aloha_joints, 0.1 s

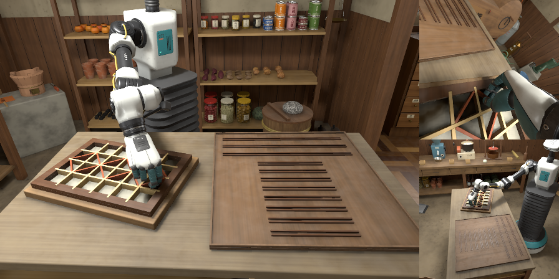R joints 60 26 52 17 -77 -1, 648 -490 45, -6 4 -100, 96 -26 -7, 0, tips 16 39 125, 21 55 125, 5 54 124, -9 38 59, -21 38 54. Torso joints 305. Base. Camera 1215 -811 531, -63 60 -50, 70 71 -3
[1.047, 0.458, 0.908, 0.293, -1.346, -0.018, 0.00, 0.016, 0.039, 0.125, 0.021, 0.055, 0.125, 0.005, 0.054, 0.124, -0.009, 0.038, 0.059, -0.021, 0.038, 0.054, 0.305, 0.000, 0.000, 0.000]

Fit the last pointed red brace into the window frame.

[1.047, 0.458, 0.908, 0.293, -1.346, -0.018, 0.05, 0.017, 0.036, 0.124, 0.021, 0.058, 0.125, 0.005, 0.057, 0.124, -0.010, 0.038, 0.059, -0.020, 0.038, 0.055, 0.305, 0.000, 0.000, 0.000]
